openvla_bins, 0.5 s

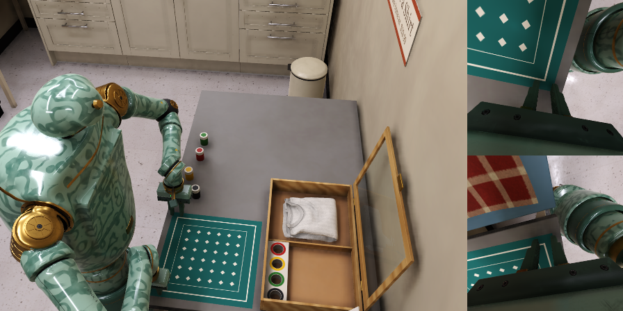R -243 413 1329, 1 63 78, -99 -11 9, 23. L -200 199 1535, 0 75 66, -99 -9 10, 23. Base. Camera 1261, -1 -69 -72

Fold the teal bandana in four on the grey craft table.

128 131 131 128 128 128 54 128 131 131 128 128 128 54 128 128 128
